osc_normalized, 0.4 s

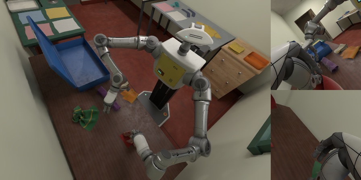R 603 -85 933, 19 8 -98, 91 36 21, 49, tips 13 19 134, 26 84 135, 7 83 135, -11 43 71. L 599 180 989, -10 -46 -88, 21 86 -47, 0, tips 18 -47 132, 25 -59 135, 6 -58 134, -11 -47 60. Base. Camera 789 230 1776, -44 -32 -84, -74 66 14

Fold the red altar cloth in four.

[0.000, 0.000, 0.000, 0.000, 0.000, 0.000, 0.05, 0.000, 0.000, 0.000, 0.000, 0.000, 0.000, 0.000, 0.000, 0.000, 0.000, 0.000, 0.000, -0.186, 0.025, -0.205, 0.000, 0.000, 0.000, 1.00, 0.000, 0.006, 0.000, 0.000, 0.000, 0.000, 0.000, 0.000, 0.000, 0.000, 0.000, 0.000, 0.000, 0.000, 0.000]
